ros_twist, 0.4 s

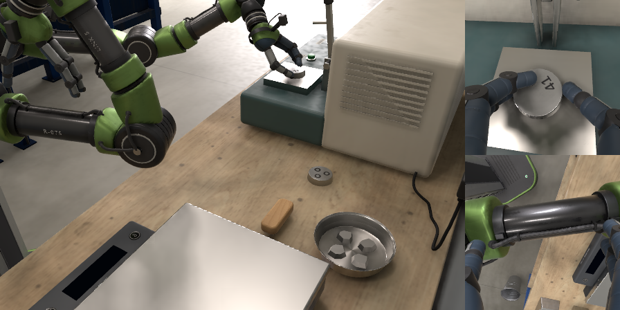R 250 -284 1181, -3 1 -100, 91 -41 -3, 126, tips 0 -75 146, 12 74 147, -12 74 147. L 850 -65 1052, 61 -43 -67, -66 -74 -13, 41, tips 0 31 145, 12 -14 143, -12 -40 147. Camera 444 -1104 1541, 17 80 -58, 97 -23 -2

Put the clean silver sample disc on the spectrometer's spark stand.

right_twist: {linear: {x: 0.000, y: 0.000, z: 0.000}, angular: {x: 0.00, y: 0.00, z: 0.00}}
right_gripper: {position: 0.126}
right_thumb: {thumb_x: 0.000, thumb_y: 0.000, thumb_z: 0.000}
right_index: {index_x: 0.000, index_y: 0.000, index_z: 0.000}
right_middle: {middle_x: 0.000, middle_y: 0.000, middle_z: 0.000}
left_twist: {linear: {x: 0.000, y: 0.000, z: 0.000}, angular: {x: 0.00, y: 0.00, z: 0.00}}
left_gripper: {position: 0.071}
left_thumb: {thumb_x: 0.000, thumb_y: 0.033, thumb_z: 0.000}
left_index: {index_x: 0.000, index_y: -0.061, index_z: 0.009}
left_middle: {middle_x: 0.000, middle_y: -0.020, middle_z: 0.000}
